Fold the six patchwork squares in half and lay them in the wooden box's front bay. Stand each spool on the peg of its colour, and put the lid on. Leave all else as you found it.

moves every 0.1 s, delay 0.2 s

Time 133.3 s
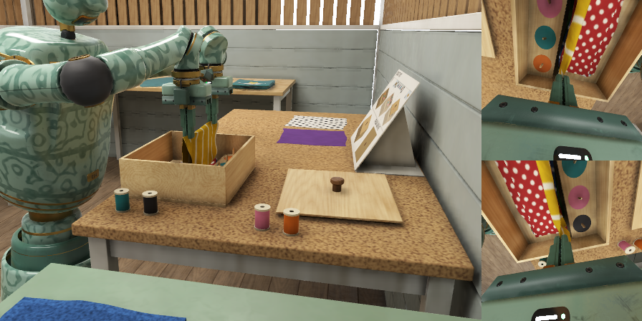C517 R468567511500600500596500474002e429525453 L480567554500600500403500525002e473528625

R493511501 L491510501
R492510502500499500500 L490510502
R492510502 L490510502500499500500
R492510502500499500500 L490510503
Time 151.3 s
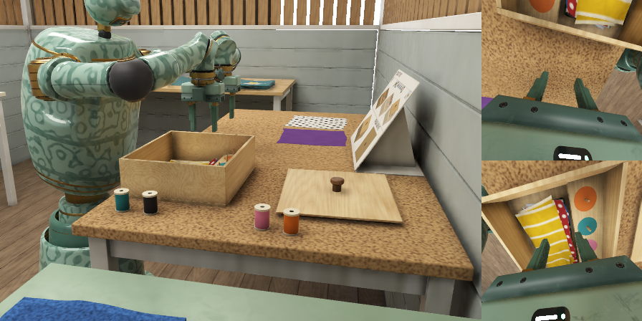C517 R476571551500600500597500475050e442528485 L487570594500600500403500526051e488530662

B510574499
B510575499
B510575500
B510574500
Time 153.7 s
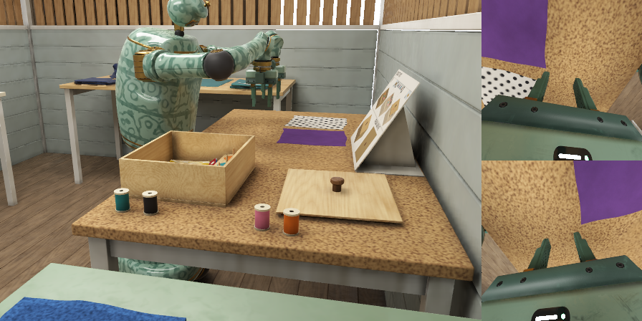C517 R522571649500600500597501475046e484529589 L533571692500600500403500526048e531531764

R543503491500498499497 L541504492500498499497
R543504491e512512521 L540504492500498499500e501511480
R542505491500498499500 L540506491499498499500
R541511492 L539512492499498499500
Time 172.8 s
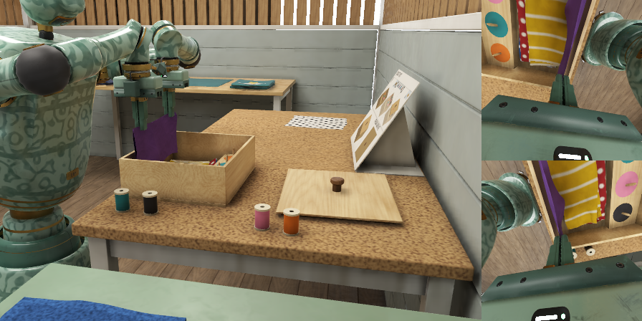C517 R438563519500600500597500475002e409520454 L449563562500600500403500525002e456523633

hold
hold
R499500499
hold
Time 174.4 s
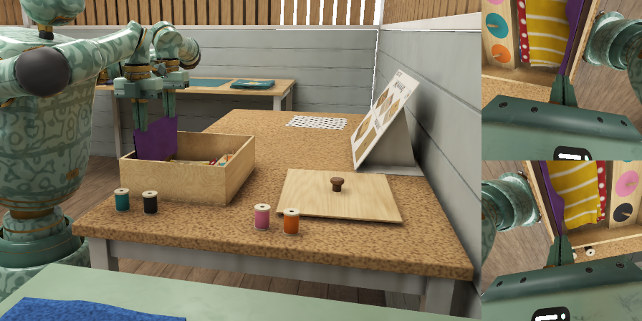C517 R438564519500600500597500475002e409521454 L449564562500600500403500526002e456524633

R510510498500499499500 L510510498
R510510498 L510510498
R510509498 L510510498
R510510498 L510510498
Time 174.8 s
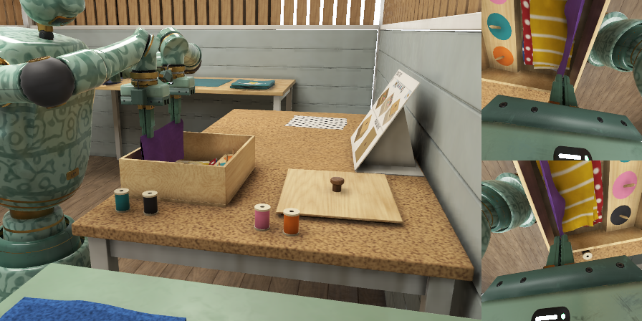C517 R442569518500600500597500475002e411527455 L454569561500600500403500526002e456528632

R510510498 L511510497
R511510498 L511510497
R511509498 L511510497
R511509497 L510509498
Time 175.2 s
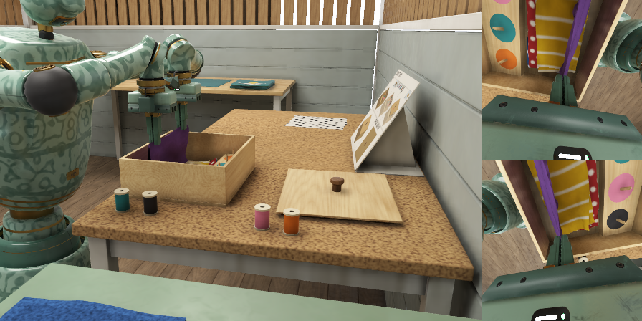C517 R447573517500600500597500475002e411531455 L458573559500600500403500526002e457532631

R510510497 L510509498
R510510498 L510510498
R510510498 L511510497
R511509498 L510510497
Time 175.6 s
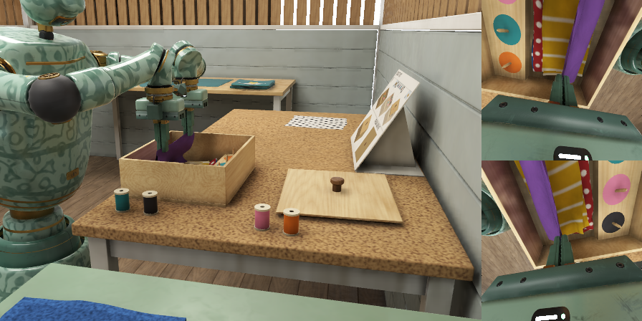C517 R452577515500600500597500475002e412534456 L463577558500600500403500526002e457536629

R510510498 L510510498
R510510498 L510510498
R510510498 L510510497
R510510497 L510510497
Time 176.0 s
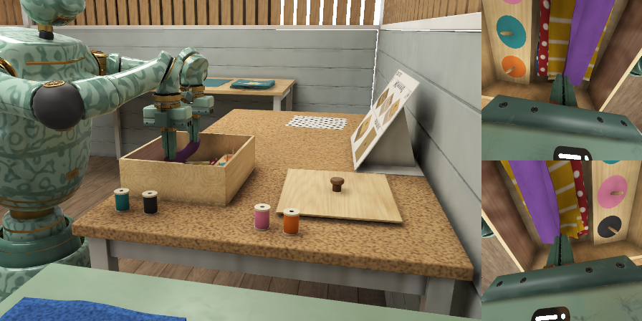C517 R456582514500600500597500475002e413538458 L467582557500600500403500526002e457540628

R510510497 L510510498e499513496
R510510498 L510510498
R510510498 L510511498
R509511498 L509511498
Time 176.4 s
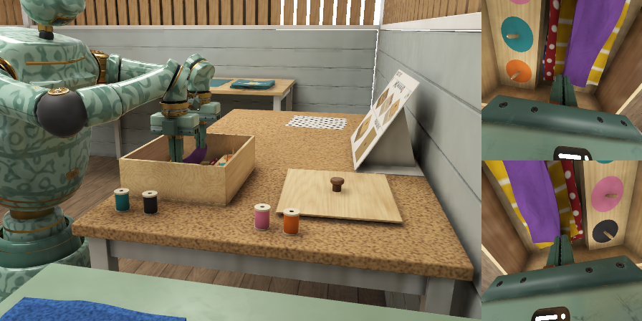C517 R461586513500600500597500475002e414542459 L472586556500600500403500526002e456544626

R508511498 L508511498
R508510498 L508510498
R507508498 L506508498
R504506499 L504505499
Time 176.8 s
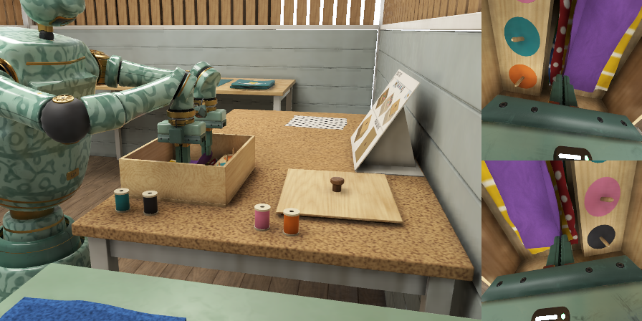C517 R465591512500600500597500475002e414545461 L476591555500600500403500526002e456548624

R502503500e500507503 L503503499
R501501500
L500500500
hold
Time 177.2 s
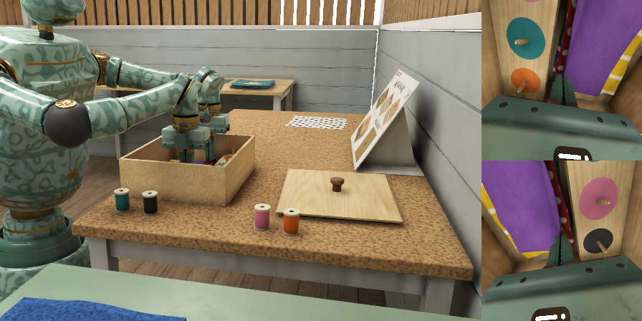C517 R467594512500600500597500475002e415548463 L478594554500600500403500526002e455550622

hold
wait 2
R500499501500500500510 L500499501500500500510
R500498501501501501512 L500499502500499500512
R500497500 L500498501
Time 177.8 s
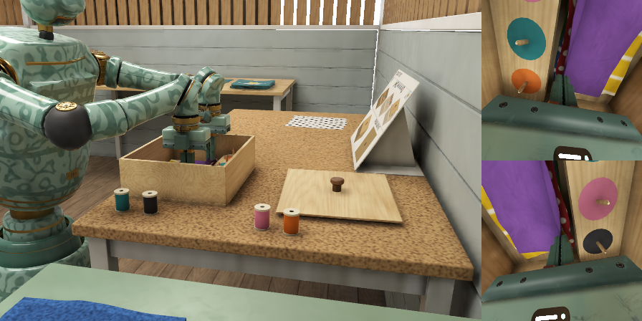C517 R467594511500600500597500475002e415549463 L478594554500600500403500526002e455550622

R501497499500500500500 L500497500
R501496499 L501496499
R501495500500500500504 L501495500499500500504
R502493500 L502493500
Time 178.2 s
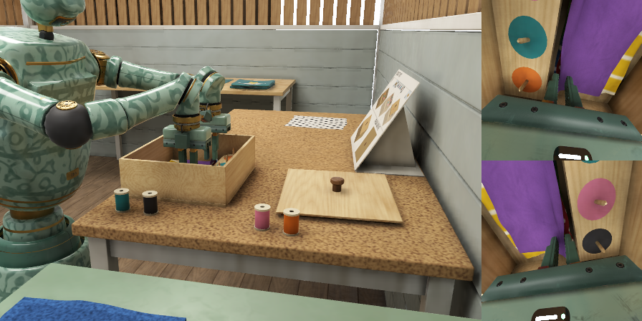C517 R467593511500600501597501475014e415548463 L479593554500600500403500525014e456550623

R503492499500500500504 L503492500500500500504
R503490499 L502490499
R502488499500500500506 L501488499500500500506
R500484500 L501484500
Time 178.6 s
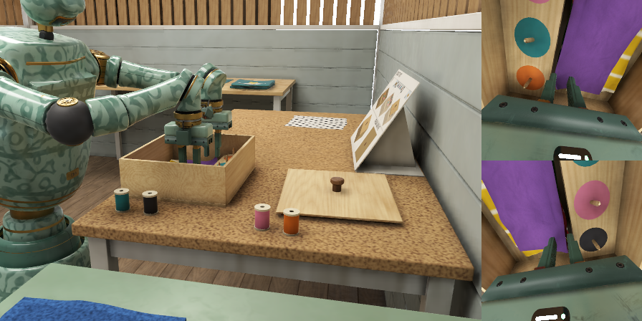C517 R468591511499600501597501475022e416546464 L480591554500600499403500525022e456548622

R499481500500500500506 L500481500500500500506
R500476500 L500476500
R500472500500500500504 L499471500500500500504
R499467500 L499467501
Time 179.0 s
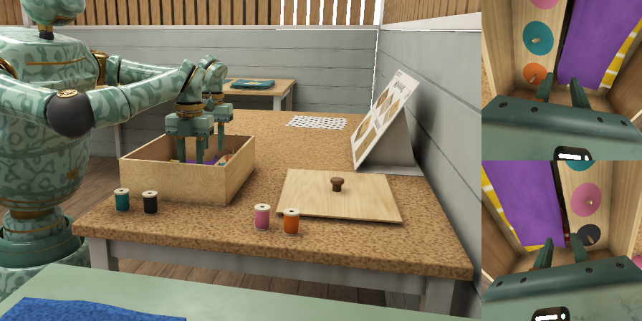C517 R469585511500600501597501475034e416542464 L480585554500600499403500525034e457544622

R499467500 L499467501
R499478500 L499478500
hold
hold
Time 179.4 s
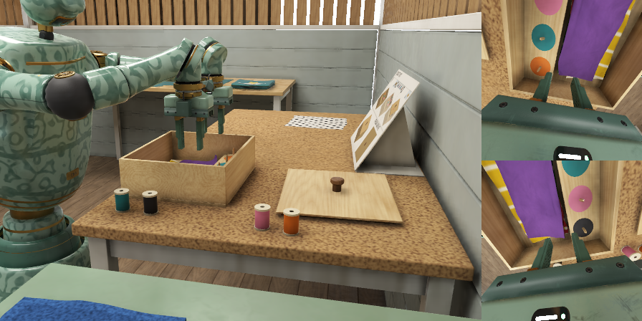C517 R469572511500600501597500475038e417532464 L480572554500600499403500525038e457534622

hold
R499499500
B500502500
B501507500
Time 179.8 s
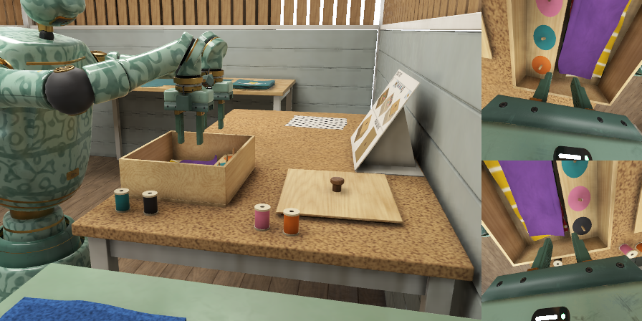C517 R469570511499600501597501475038e417531464 L480570554500600500403500525038e457532621

B502513500
B504519500
B505525499
B505530499
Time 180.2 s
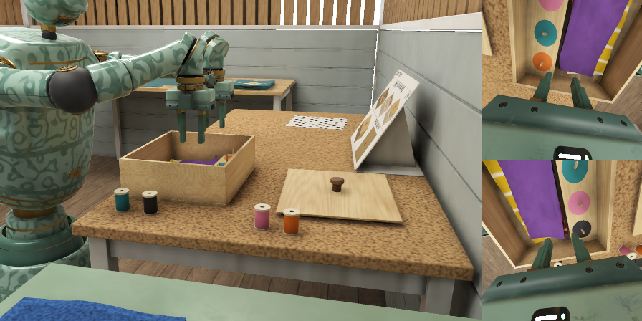C517 R471570514500600501597501475038e418531466 L482570557500600500403500525038e458532624

B506535499
B507540499
B508545499
B509549499
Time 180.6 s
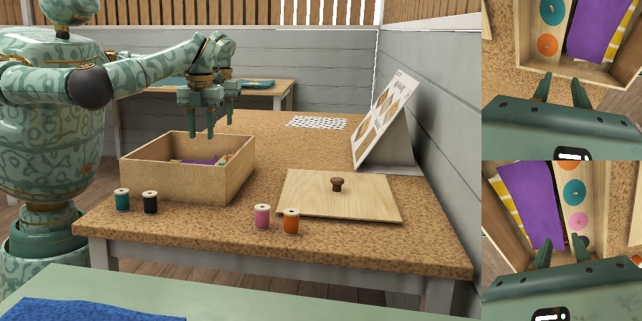C517 R476570526500600501597501475038e423531477 L487570569500600500403500525038e464532635

B509553499
B510558499
B511562499
B511564499
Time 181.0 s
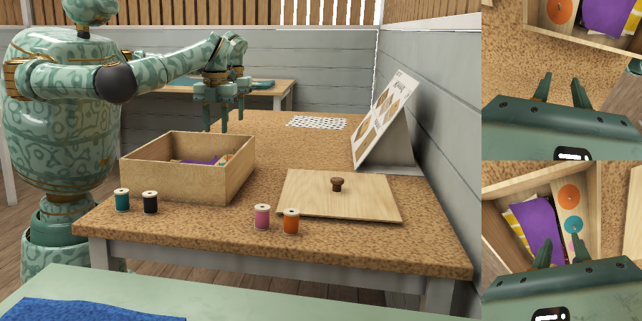C517 R485570545499600501597501474038e431531495 L496570588500600500403500525038e472532653

B512567499
B513570499
R500499501 L500499501 B513573499
B513574499
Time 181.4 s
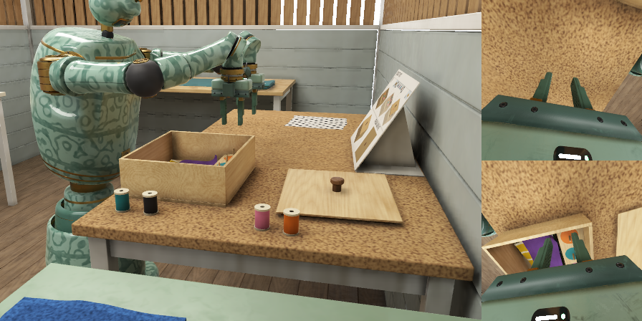C517 R496570570500600501597501474038e442531520 L507570613500600500403500526038e484532677

B513575498
B513576498
B513577498
B514577499
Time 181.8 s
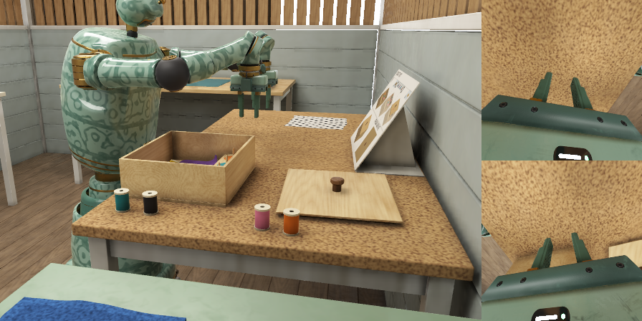C517 R509570598499600501596501474038e455531548 L521570641500600500403500526038e497532705

B514577499
B513576499
B513574498
B513572498
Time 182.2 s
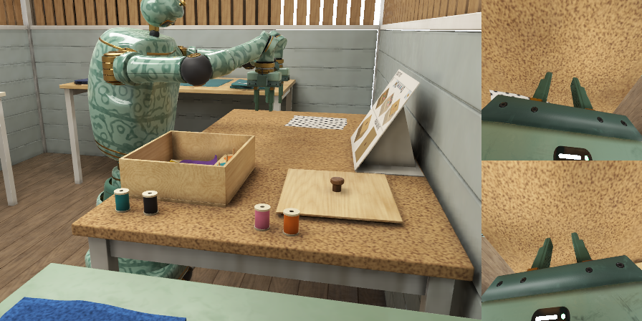C517 R523570627499600501596501473038e468531577 L535570669500600500404500526038e511532734

B513571499
B512569499
B511566499
B511562499
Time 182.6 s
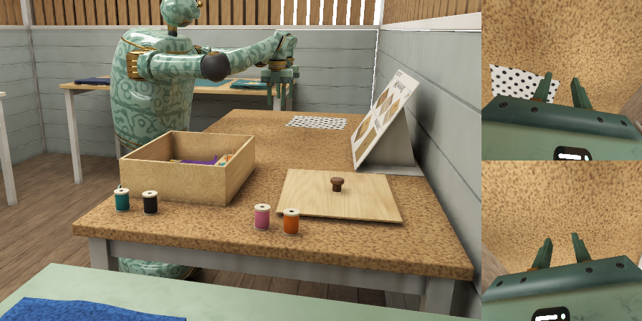C517 R536570653499600501596501473038e481531604 L548570696500600500404500527038e524532761

B511558499
B510554499
B509550499
B508546499
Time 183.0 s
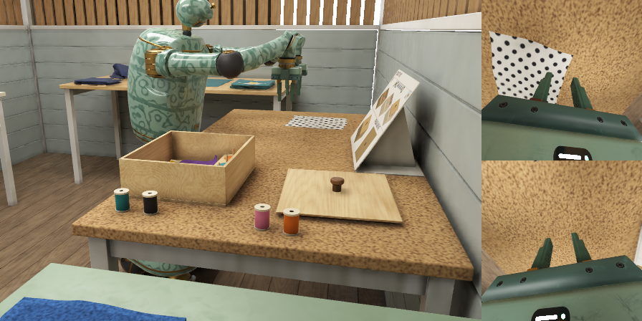C517 R547570676499600501596501473038e492531628 L559570719500600499404500527038e536532784

B507542499
B506537499
B505531500
B504525500
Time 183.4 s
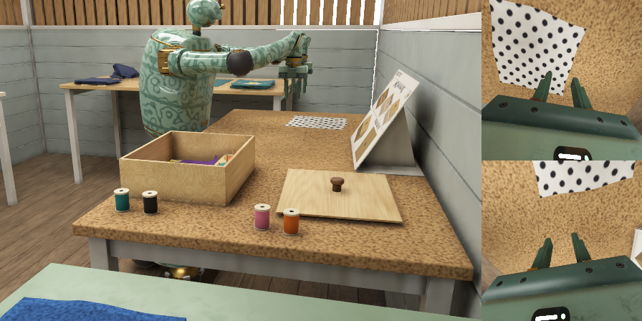C517 R555570693499600501596501472038e500531646 L567570736500600499404500527038e545532802

B504520499
B503515499
B502509500
hold
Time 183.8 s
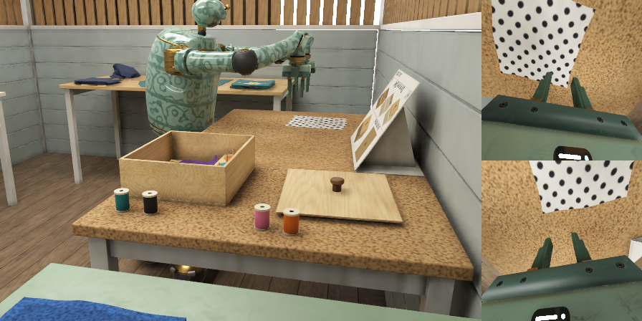C517 R559570702499600501596501472038e505531656 L571570745500600499404500528038e550532812

hold
hold
hold
R500500501 L500500501
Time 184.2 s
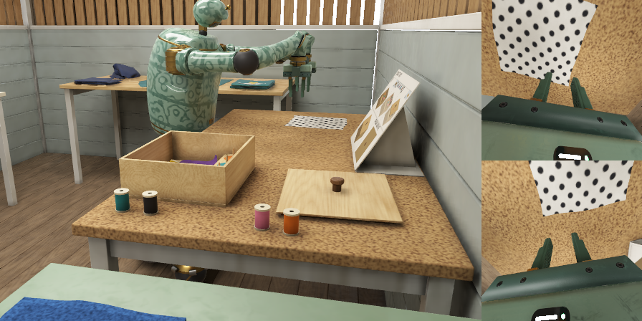C517 R560570703500600501596501472038e506531658 L572570746500600500404500528038e551532814

R505502502 L505502502
R511506505 L511506504
R519511509 L520511508500501500500
R524514510499501499500 L526515511
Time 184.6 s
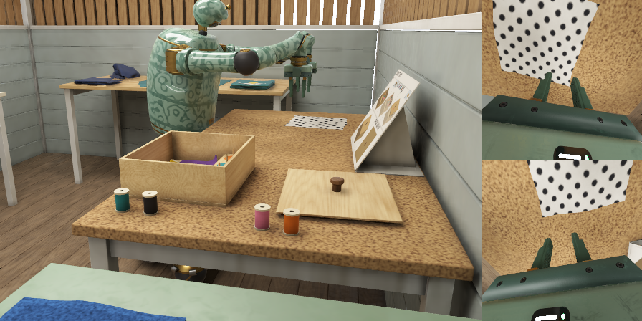C517 R561571704499600501596501472038e507531658 L574571747500600500404500527038e551533814

R527517511 L529518511500501500500
R526521510499501499500 L527521510501501500500
R523525508 L524525508
R519527506500501499500 L520527505500501499500
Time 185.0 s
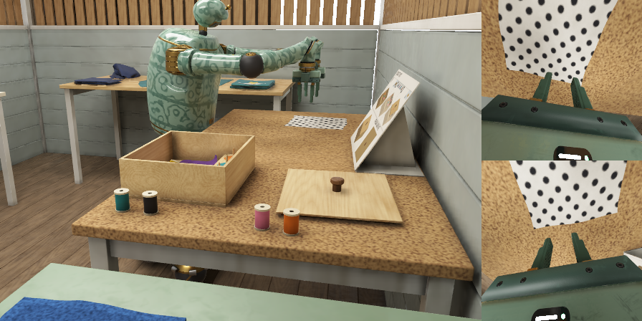C517 R571578708499600500596501471038e511535668 L584578750499600500404499529038e551538813

R514526504 L515527503
R510524502500501499500 L511524502500501499500
R507518501 L507518500
R505511501 L504511500
